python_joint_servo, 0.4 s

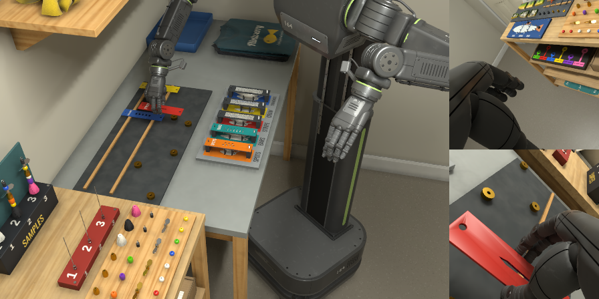R joints 36 73 -74 94 92 -21 -32, 441 -345 911, 1 0 -100, 78 63 1, 33, tips 12 14 104, 19 60 106, 5 59 105, -9 35 47, -18 35 43. L joints 117 104 -102 136 -109 77 -137, 380 389 1221, 0 0 -100, -99 -17 0, 81, tips 13 10 103, 18 -89 104, 3 -90 105, -11 -90 102, -24 -88 86. Torso joints 889. Base. Camera 1077 912 1963, -43 -60 -67, -80 60 -2
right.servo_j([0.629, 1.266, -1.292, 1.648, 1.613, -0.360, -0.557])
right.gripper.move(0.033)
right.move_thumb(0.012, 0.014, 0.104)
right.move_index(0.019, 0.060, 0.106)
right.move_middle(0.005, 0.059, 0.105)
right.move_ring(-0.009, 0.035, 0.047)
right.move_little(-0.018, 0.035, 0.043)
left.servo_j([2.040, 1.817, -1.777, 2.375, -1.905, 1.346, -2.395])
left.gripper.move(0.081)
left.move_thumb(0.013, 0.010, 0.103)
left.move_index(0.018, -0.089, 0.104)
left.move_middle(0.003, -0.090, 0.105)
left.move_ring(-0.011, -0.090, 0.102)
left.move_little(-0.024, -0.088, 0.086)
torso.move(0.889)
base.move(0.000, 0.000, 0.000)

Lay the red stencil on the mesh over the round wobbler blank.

right.servo_j([0.259, 1.373, -1.154, 2.117, 0.460, -0.359, 0.534])
right.gripper.move(0.019)
right.move_thumb(0.013, 0.028, 0.102)
right.move_index(0.019, 0.054, 0.105)
right.move_middle(0.005, 0.052, 0.103)
left.servo_j([2.040, 1.816, -1.778, 2.374, -1.905, 1.345, -2.394])
